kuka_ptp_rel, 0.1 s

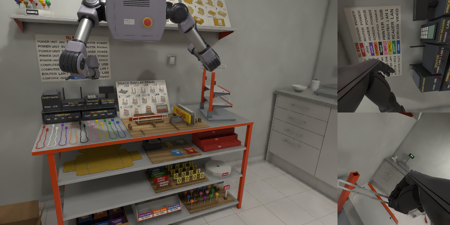R joints 4 40 110 -5 -99 72, 438 -566 409, 6 -18 -98, 33 -93 18, 0, tips 15 41 124, 21 50 125, 5 49 125, -12 42 59, -27 39 54. L joints -48 11 128 -70 -54 31, 235 435 354, 5 86 -51, -98 -6 -21, 96, tips 15 12 123, 26 -105 124, 5 -106 125, -16 -106 122, -40 -102 103. Torso joints 717. Base. Camera -1248 -8 555, 95 -13 -29, -13 -99 2

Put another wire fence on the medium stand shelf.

R: PTP_REL {A1 0.28, A2 -0.45, A3 -2.21, A4 -0.25, A5 -0.38, A6 1.67}
L: PTP_REL {A1 0.01, A2 0.11, A3 0.02, A4 0.07, A5 -0.07, A6 0.00}
